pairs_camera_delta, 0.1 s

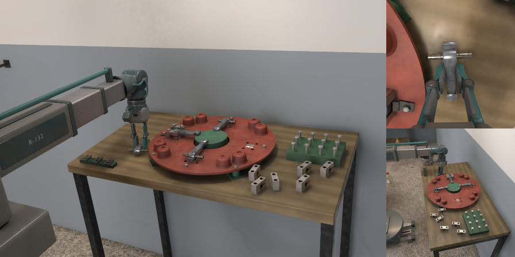R -185 54 1459, 6 96 26, -98 0 21, 19. Camera 1468, -9 -91 -41

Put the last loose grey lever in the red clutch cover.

position x=-1 y=-8 z=-4 grip=-9
